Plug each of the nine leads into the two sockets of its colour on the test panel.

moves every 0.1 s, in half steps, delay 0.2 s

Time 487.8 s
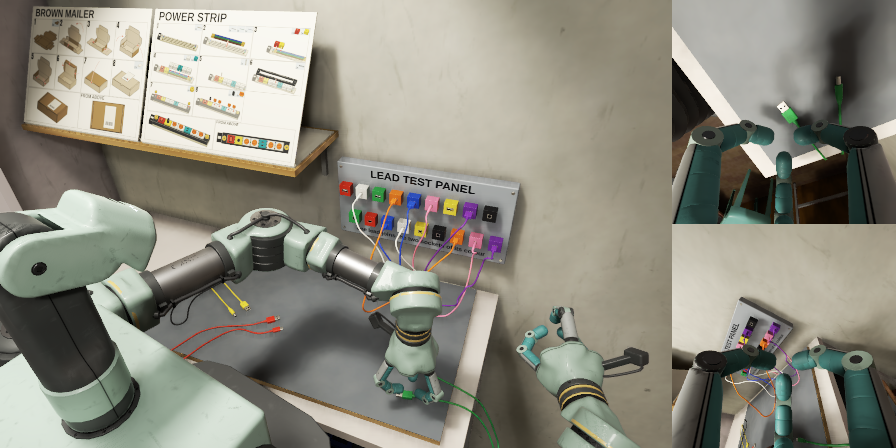C534 R585648382517512598498599488020t500482633i516509633m485509633e567640254 L525684379500600501534499594025t500520633i518490633m482490633e462616410

R492498500
hold
hold
R496496499
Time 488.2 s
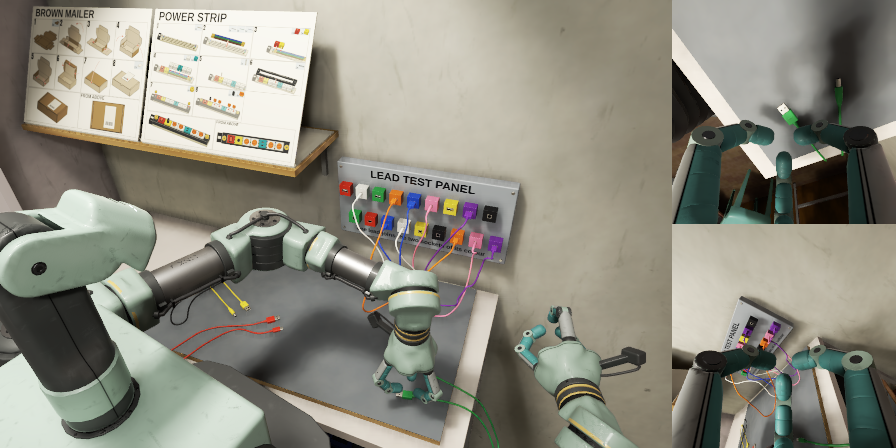C534 R584648382517512598498599488020t500482633i516509633m485509633e567641254 L525684380500600501534499594025t500520633i518490633m482490633e462616411

hold
Re503492503
Re507482504
Re510472502
Re512468503
Re512466503
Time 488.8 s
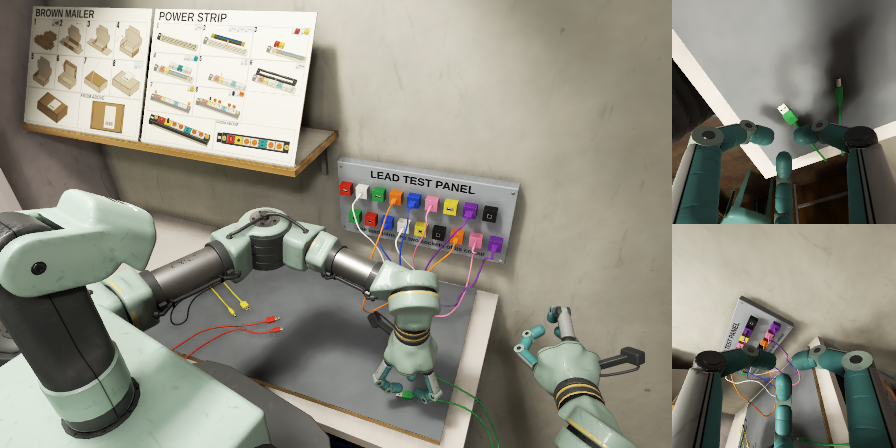C534 R584648382517513598498599488020t500482633i516509633m485509633e568640254 L525684380500600501534499594025t500520633i518490633m482490633e462616411

Re512466503
Re511468505
Re511468507
Re510468509
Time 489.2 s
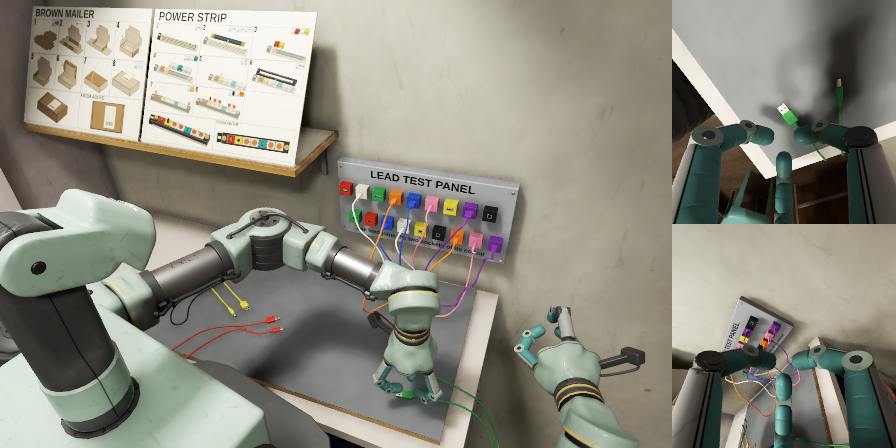C534 R584648382517512598498599488020t500482633i516509633m485509633e569635254 L525684380500600501534499594025t500520633i518490633m482490633e462616411

Re510468510
Re508472508
Re508470508
Re508470508
